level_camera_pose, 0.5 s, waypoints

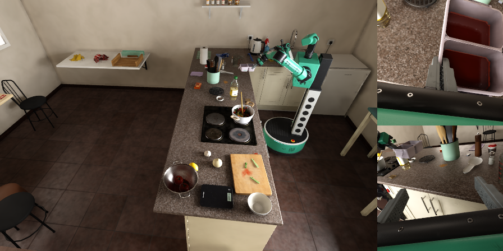R 1068 1030 2645, -91 14 -39, -39 5 92, 110. L 704 1050 2211, -69 72 4, 7 1 100, 3. Base. Camera 1305, -2 65 76, 100 3 0
R767757911409514461461505592110 L676762803431572504507501600003 B500500500

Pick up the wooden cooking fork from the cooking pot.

L687739789442572537554500584000
